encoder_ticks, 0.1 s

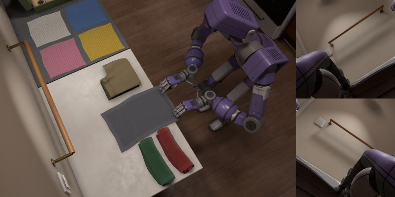R joints 31 25 -47 114 -70 -50 86, 506 -63 814, 81 4 -58, 59 0 81, 0, tips 14 36 125, 21 51 126, 4 50 127, -13 47 122. L joints 54 42 -75 115 -61 -70 100, 506 95 814, 81 -4 -58, -58 0 -81, 0, tips 14 -39 125, 21 -52 126, 3 -49 126, -12 -47 122. Torso joints 375. Base. Camera 958 632 2415, -20 -39 -90, -89 46 0
2400,2329,1516,3340,1251,1485,3021,0,14,36,125,21,51,126,4,50,127,-13,47,122,2659,2521,1195,3361,1351,1251,3190,0,14,-39,125,21,-52,126,3,-49,126,-12,-47,122,375,0,0,2048

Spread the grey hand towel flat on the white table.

2424,2336,1522,3394,1410,1446,2889,0,21,81,100,18,25,112,5,34,118,-13,47,122,2686,2533,1210,3412,1472,1248,3115,0,21,-82,100,19,-26,112,6,-34,117,-12,-47,122,374,0,0,2048
